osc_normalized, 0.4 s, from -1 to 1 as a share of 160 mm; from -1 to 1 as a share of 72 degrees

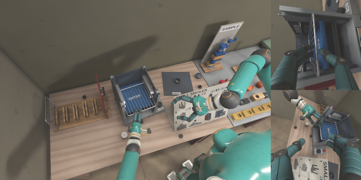R 382 110 374, 48 58 -66, 87 -19 46, 60, tips 0 -39 146, 12 38 146, -12 38 147. L 521 249 235, 75 -62 -24, -18 17 -97, 11, tips 0 15 145, 12 -13 146, -12 -14 147. Base. Camera 227 461 1109, 43 -27 -86, -53 -85 1

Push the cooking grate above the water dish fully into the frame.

[0.000, 0.000, 0.000, 0.000, 0.000, 0.000, 0.05, 0.000, 0.000, 0.000, 0.000, 0.000, 0.000, 0.000, 0.000, 0.000, -0.133, -0.103, 0.067, 0.000, 0.000, 0.000, 0.82, 0.000, 0.000, 0.000, 0.000, 0.000, 0.000, 0.000, 0.000, 0.000, 0.000, 0.000, 0.000]
